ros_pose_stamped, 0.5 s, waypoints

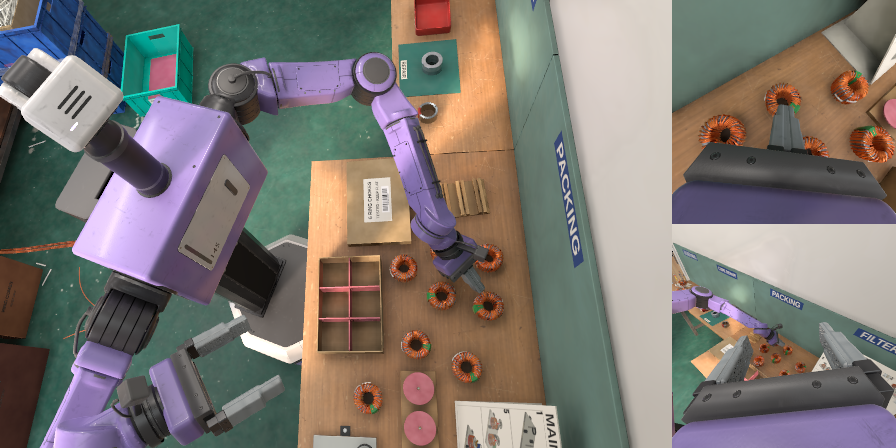R 377 -206 581, 58 76 -29, 81 -51 29, 94. L 646 94 95, 61 -31 -73, -45 -89 0, 0. Base. Camera 582 -177 1165, -26 27 -92, 92 35 -16
right_pose: {position: {x: 0.3768, y: -0.2057, z: 0.5813}, orientation: {x: -0.657, y: -0.462, z: -0.568, w: 0.180}}
right_gripper: {position: 0.0940}
left_pose: {position: {x: 0.6459, y: 0.0944, z: 0.0949}, orientation: {x: 0.904, y: -0.214, z: 0.360, w: 0.087}}
left_gripper: {position: 0.0000}
base: {forward: 0.0000, left: 0.0000, turn_left: 0.000}

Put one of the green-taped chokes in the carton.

right_pose: {position: {x: 0.3768, y: -0.2058, z: 0.5812}, orientation: {x: -0.657, y: -0.462, z: -0.568, w: 0.180}}
left_pose: {position: {x: 0.6798, y: 0.0776, z: 0.0803}, orientation: {x: 0.905, y: -0.210, z: 0.360, w: 0.085}}
